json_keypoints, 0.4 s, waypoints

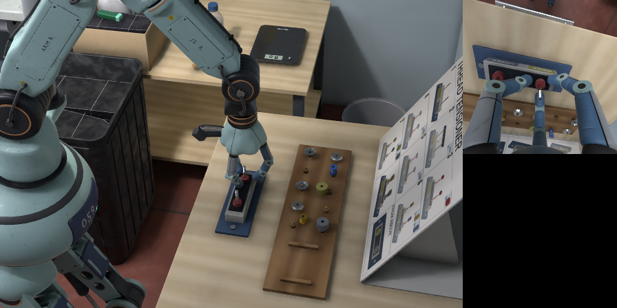R 420 76 50, 0 -1 -100, 30 95 -1, 30, tips 0 -23 146, 20 12 146, -20 11 146. Base. Camera 718 -1069 1182, -20 71 -67, 97 24 -4
{"arm": {"points": [420.4, 76.9, 170.0, 412.9, 52.0, 50.2, 428.0, 99.8, 49.8], "thumb": [0.0, -23.2, 146.3], "index": [19.9, 11.7, 146.1], "middle": [-20.1, 11.1, 146.0]}, "base": [0.0, 0.0, 0.000]}

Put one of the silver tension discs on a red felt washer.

{"arm": {"points": [430.5, 74.5, 212.8, 422.9, 49.5, 93.0, 438.1, 97.5, 92.6], "thumb": [0.0, -23.3, 146.3], "index": [20.1, 12.3, 146.2], "middle": [-20.4, 11.1, 146.0]}, "base": [-0.1, -0.2, 0.000]}
